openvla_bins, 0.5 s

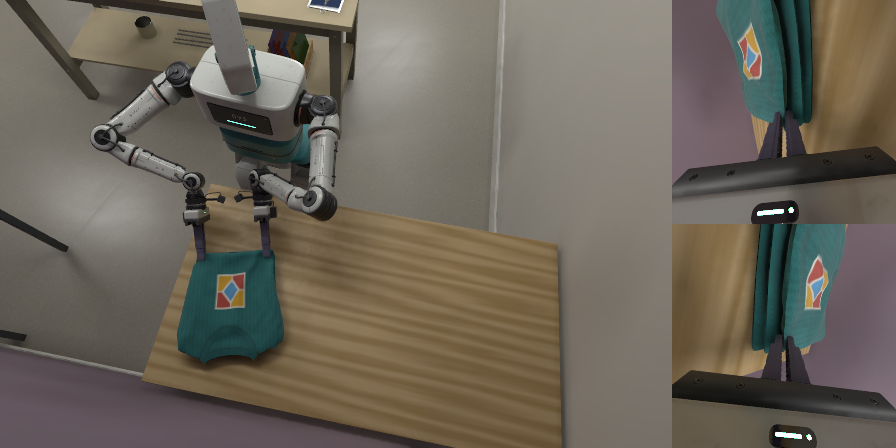R -463 112 1393, 5 99 16, 3 16 -99, 7. L -239 100 1397, 5 99 15, -3 -15 99, 7. Base. Camera 1384, 0 -39 -92

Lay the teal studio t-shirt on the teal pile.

127 118 129 130 128 128 64 127 119 130 133 128 128 64 128 128 128
